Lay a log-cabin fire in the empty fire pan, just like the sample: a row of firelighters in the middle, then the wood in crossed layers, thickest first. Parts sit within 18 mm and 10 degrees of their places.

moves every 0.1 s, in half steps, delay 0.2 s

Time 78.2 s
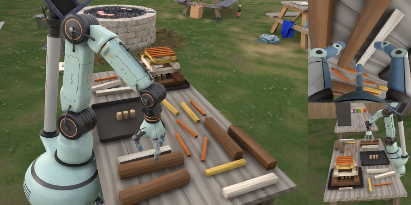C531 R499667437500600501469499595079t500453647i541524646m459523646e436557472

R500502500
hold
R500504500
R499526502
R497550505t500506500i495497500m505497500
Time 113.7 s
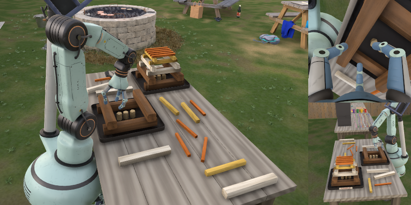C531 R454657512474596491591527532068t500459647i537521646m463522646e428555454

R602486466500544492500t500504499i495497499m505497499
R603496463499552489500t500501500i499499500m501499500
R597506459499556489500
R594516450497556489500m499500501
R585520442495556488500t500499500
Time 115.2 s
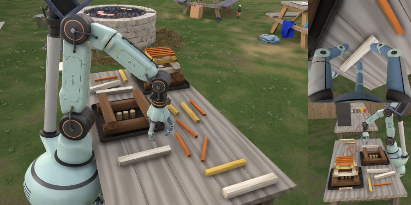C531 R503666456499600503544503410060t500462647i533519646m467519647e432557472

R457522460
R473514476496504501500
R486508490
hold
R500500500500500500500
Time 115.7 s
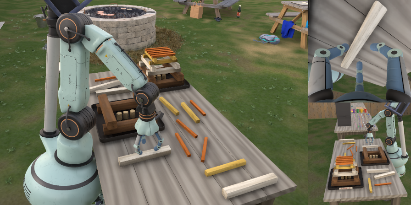C531 R493672447500600500534500406060t500462647i533519646m467519647e430557474

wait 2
R501522498
R499544496
R499552498
R500548500t500506500i495497500m506497500
R500536500t500512500i490494500m511494500
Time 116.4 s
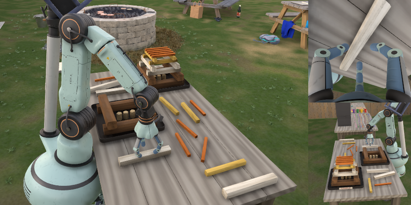C531 R493678446500600500534500406060t500462647i533519646m467519647e436557472

R500522500t500512500i490494500m511494500
R500510500t500501500i499499500m501499500
Rt500507496i491494495m509493495
Rt500518492i480487489m520486488
Rt500525488i474483484m526483483
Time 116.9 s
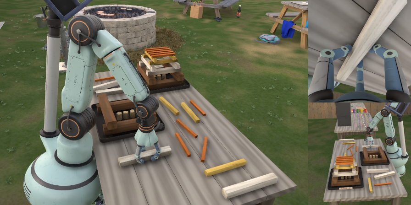C531 R493684446500600500534500406043t500469647i525515647m476515647e441558471

R500498500t500525488i482485488m518485488
R500490500t500527488i483485489m517484489
R501482502t500528488i489485492m512484492
R511476521t500527488i489485491m511485491
R520474544
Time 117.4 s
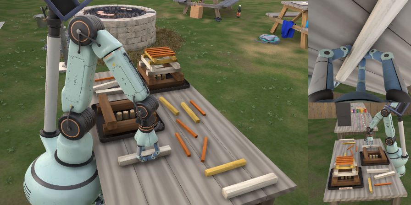C531 R493683446500600500534500406023t500471646i507513640m494513640e439557471

R529466563
R534460577t500526489i490486492m510485491
R534456585
R532452591
R524446591502502501500t500525489i491486492m508486492
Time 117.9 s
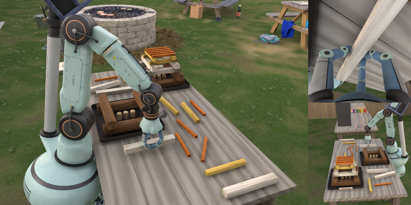C531 R500675461500600499534499406023t500471646i507513640m494513640e434557471

R514442588t500524490i492486493
R498440586i493487493m507486493
R481440582t500523490
R461442581
R447450577
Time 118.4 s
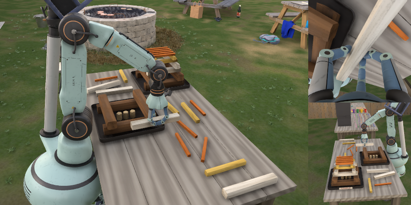C531 R503660485500600499533499406023t500471646i507513640m494513640e428556467

R439460577
R434468578
R432476579
R431482581502502501500
R431490581
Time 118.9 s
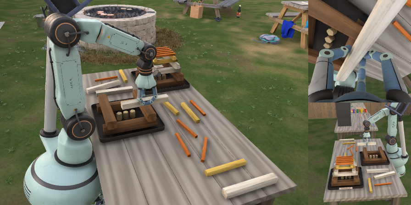C531 R488648506500600499533499406023t500471646i507513640m494513640e423555457

R431496581
R431502583
R431510581
R438518573
R447524563
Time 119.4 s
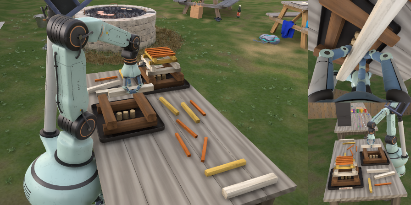C531 R472646525501600500532499405023t500471646i507513640m494513640e430556455

R462524544501500502500
R477520525
R490510508
hold
R500500500
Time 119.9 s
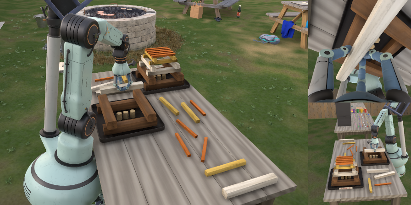C531 R460652539501600500532499405023t500471646i507513640m494513640e437556462

hold
hold
hold
R500514500
R499530502
R499532502
